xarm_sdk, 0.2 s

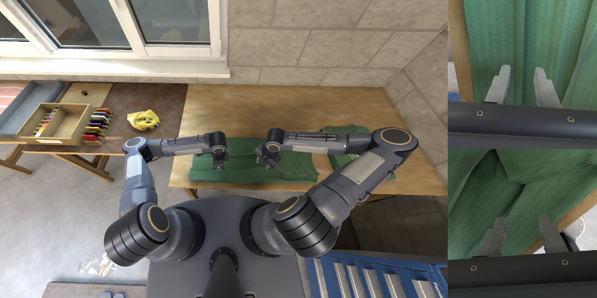R 353 -209 847, 0 0 -100, -72 -69 0, 42. L 374 6 809, 0 0 -100, 100 -7 0, 30. Base. Head -2 61. Camera 39 -4 1583, 48 -2 -88, -4 -100 0
right.set_servo_cartesian([353.4, -208.6, 847.2, 180.0, 0.0, -46.0])
right.set_gripper_position(326)
left.set_servo_cartesian([373.6, 6.3, 809.2, -179.8, 0.1, 86.1])
left.set_gripper_position(235)
base.move(0.0, 0.0, 0.0)
head.move(-2.4, 60.9)

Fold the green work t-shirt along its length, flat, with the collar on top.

left.set_servo_cartesian([373.0, 5.9, 804.5, -179.8, 0.0, 84.9])
head.move(-2.5, 60.9)
